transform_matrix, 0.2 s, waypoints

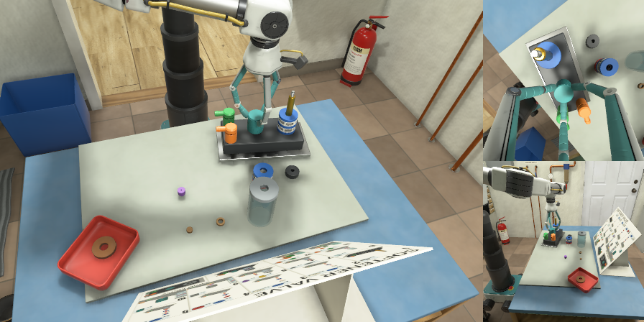R 460 104 909, 0 0 -100, 48 -88 0, 34, tips 0 -23 199, 21 12 199, -21 12 199. Base. Camera 1054 -147 1484, -61 23 -76, 30 95 5
matrix: 0.877 0.480 -0.001 0.460 0.480 -0.877 -0.002 0.104 -0.002 0.001 -1.000 0.909; gripper: 0.034; thumb: 0.000 -0.023 0.199; index: 0.021 0.012 0.199; middle: -0.021 0.012 0.199
base: 0.000 0.000 0.000

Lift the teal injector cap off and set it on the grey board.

matrix: 0.458 0.889 -0.001 0.460 0.889 -0.458 -0.001 0.104 -0.001 0.000 -1.000 0.910; gripper: 0.020; thumb: 0.000 -0.008 0.195; index: 0.002 -0.001 0.192; middle: -0.001 0.001 0.192
